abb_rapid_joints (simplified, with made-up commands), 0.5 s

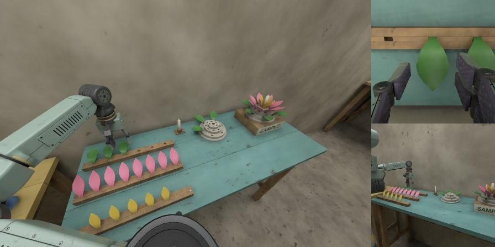R joints -74 100 80 103 78 97 144, 682 183 901, 0 0 -100, -11 99 0, 56. Torso joints 610. Base. Camera 238 -20 1348, 74 -18 -65, -24 -97 0
MoveAbsJ [-74.2,99.7,80.3,102.5,78.3,97.1,143.8], v10, fine, tool0;
g_MoveTo 56.4;
Set_torso [609.8];
Set_base [0.0,0.0,0.0];

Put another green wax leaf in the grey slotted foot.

MoveAbsJ [-74.5,98.0,82.4,103.9,80.5,95.3,143.1], v60, fine, tool0;
Set_base [0.1,0.0,0.0];
